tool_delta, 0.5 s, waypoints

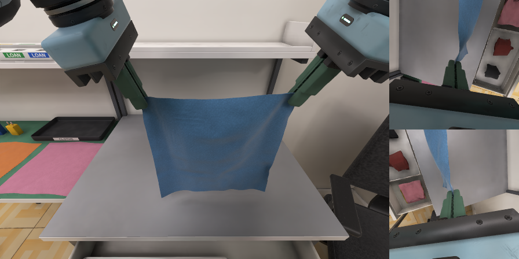R 167 110 244, -21 93 29, 1 -29 96, 2. L -90 114 242, 20 94 28, 0 28 -96, 2. Base. Head 0 36. Camera 542, 0 59 81, 100 0 0

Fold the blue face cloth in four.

R499489507501499500498 L499511507498499500498 E500501
